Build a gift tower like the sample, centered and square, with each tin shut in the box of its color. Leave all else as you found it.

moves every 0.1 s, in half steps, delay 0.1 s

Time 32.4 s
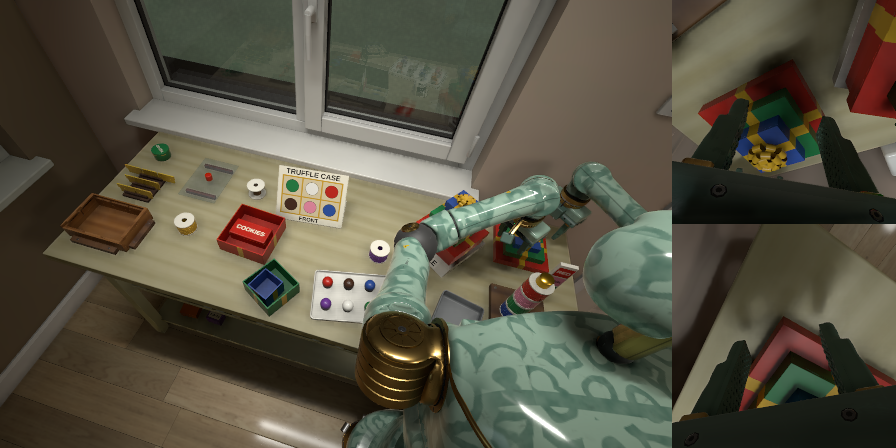C552 R672705411500600500547500412058e687649340 L630692388521597511450501586058e552657358

L497550500
L499520499500502500500
hold
L497500500
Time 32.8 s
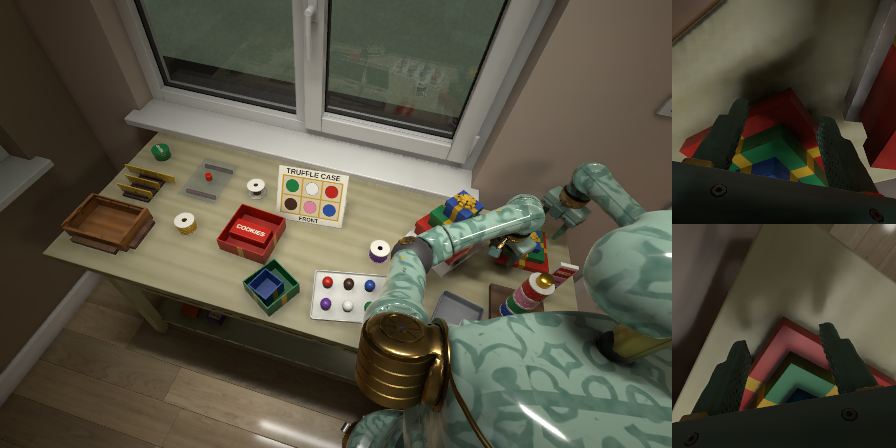C552 R672705411500600500547500412058e687649340 L630704388521597512452500588058e552663355

hold
hold
R499514496 L503512503501498499500
R497530494501498499500 L504526504
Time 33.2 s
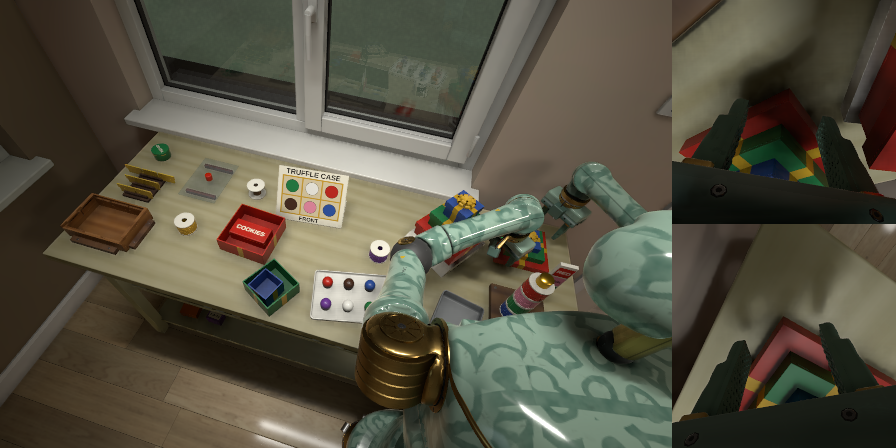C552 R672705411500600500547500412058e687649340 L630704388521597511453500588058e552663355

R499538496 L503534503
R499534499 L501530501503500500500
R499520499 L500518500
hold
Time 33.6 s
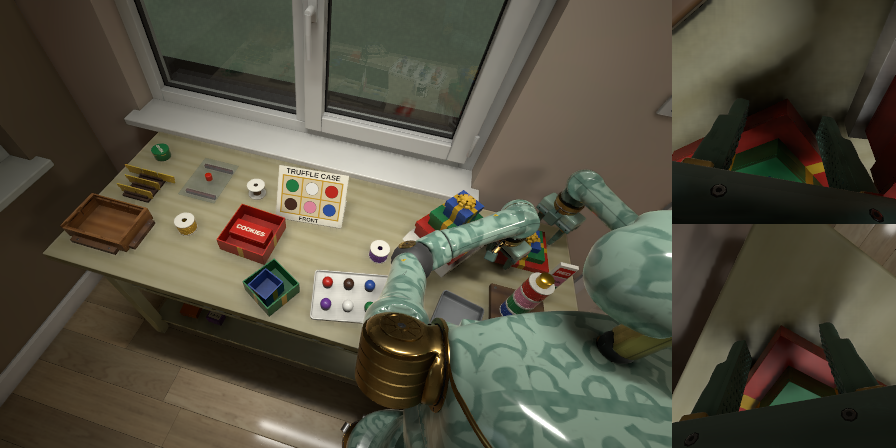C552 R671712410500600500548500412058e686652339 L631710389521597512452499588058e552665354

R500498500
R500498500501500501488 L499498499499500499488
hold
R500498497500500500500 L500500500500500500500
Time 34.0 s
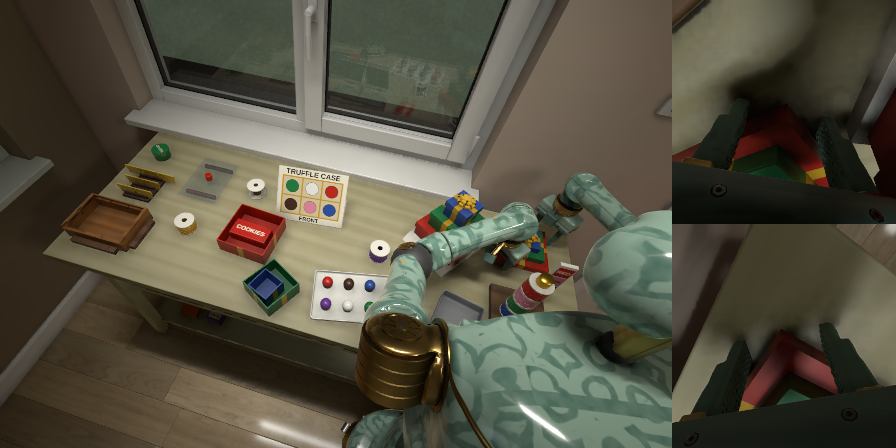C552 R671713410500600501548500412052e686652339 L631711389521597513452499588046e552666354

hold
hold
R500500500 L500498497
hold
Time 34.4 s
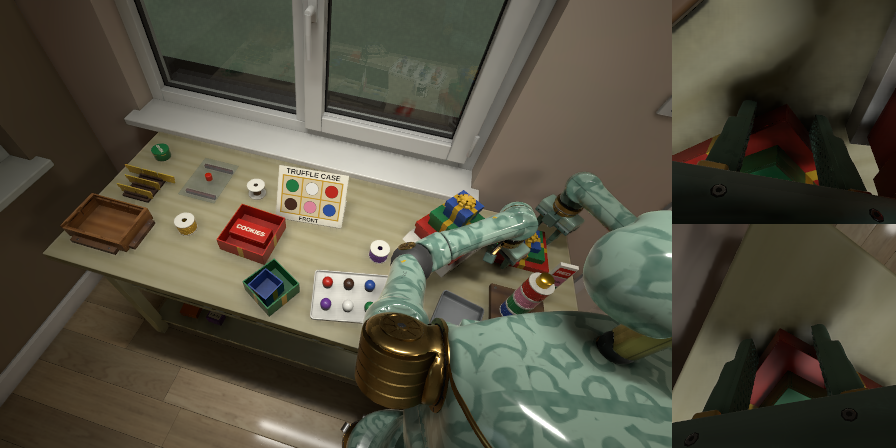C552 R671713410500600501548500412046e686652339 L631711389521597513452499588046e552666354

hold
hold
R499498499500500500497 L500498500500500500497
R499498499500500500496
L500498500500500500497
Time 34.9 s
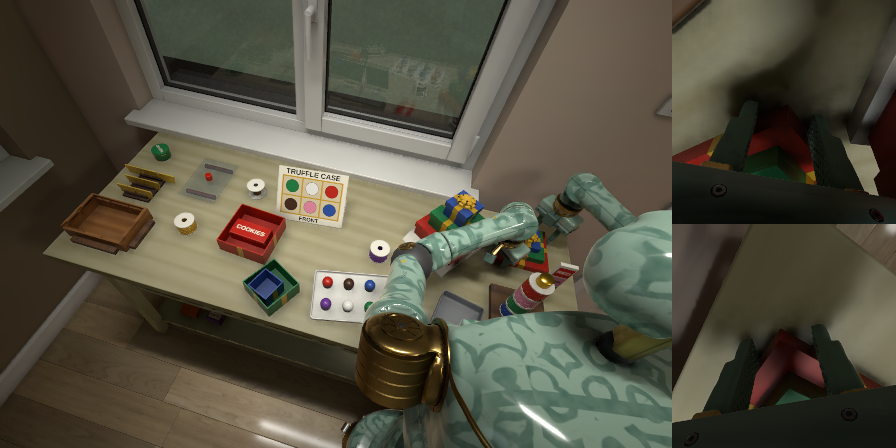C552 R671713410500600500548500412043e686653339 L631711389521597513452499588043e552666354

hold
R499492499 L500492500
R499480499 L501480499501500499497
R499462499 L501462499
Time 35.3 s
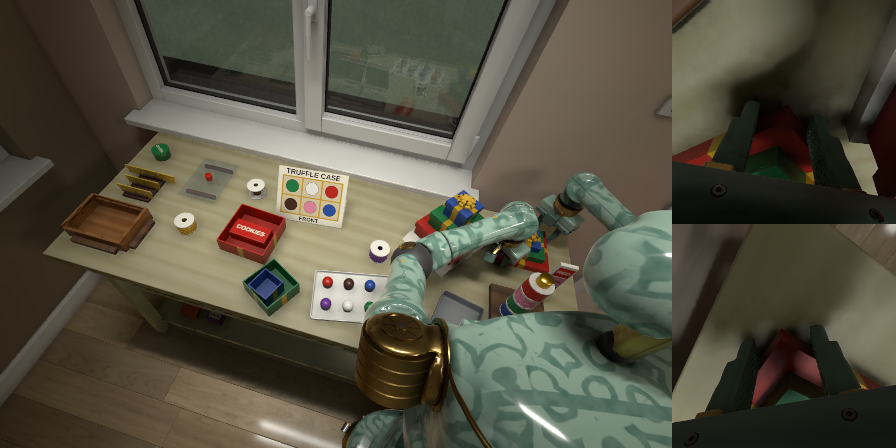C552 R672712410500600500548500412043e686652339 L631710389521597512452499588040e552666354

R499444499 L500446500500500500500
R499426499 L500426500
R499412499 L500410500
R499402499500500500497 L500398500
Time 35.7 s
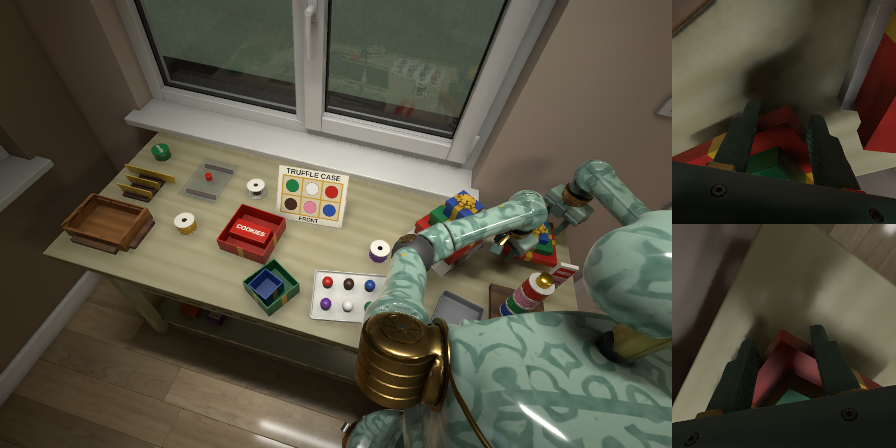C552 R672700410500600501548500412043e689648339 L631698389521597513452499588039e552662356

R499398499500500500496 L501396501
R491398497499500501508 L496396499
R480400495 L483398495
R459408488 L463406489e471454524
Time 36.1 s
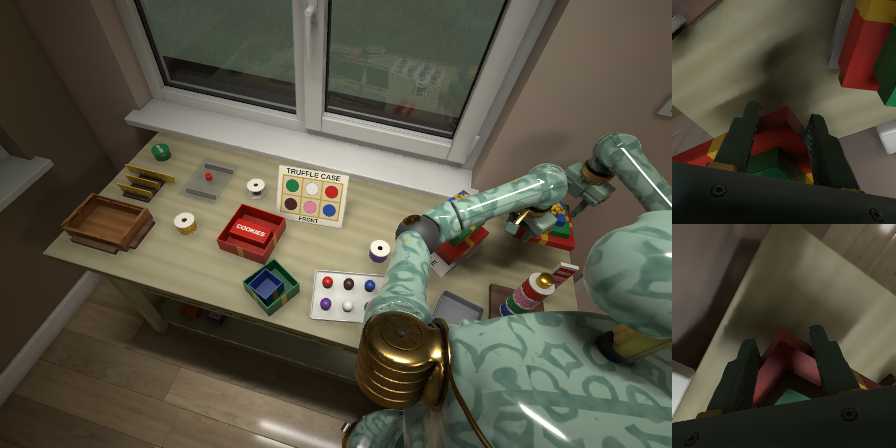C552 R671679410500600500548500412042e691638341 L630678388521597513452499588039e553650361

R438420481 L440420484499500499500
R422434477 L426432478
R415438475 L418436475
R418444475 L421442475500500500497
